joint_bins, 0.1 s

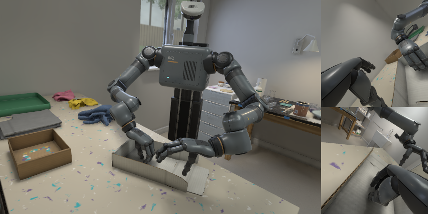R joints 34 33 -45 94 76 -61 -45, 529 -10 21, 1 10 -99, 5 99 10, 14, tips 17 32 124, 25 62 124, 6 63 124, -14 63 121. L joints 30 44 -23 81 113 -49 -67, 654 150 117, 28 -53 -80, -36 72 -60, 96, tips 17 11 122, 29 -105 124, 6 -106 124, -18 -106 121. Torso joints 693. Base. Camera 1173 293 482, -89 -34 -31, -38 92 7

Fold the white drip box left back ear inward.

127 129 127 129 126 131 132 77 128 127 128 128 128 128 128 128 128 128 128 128 131 125 129 122 129 125 124 255 128 127 128 128 128 128 128 129 129 128 129 128 128 128 128 128
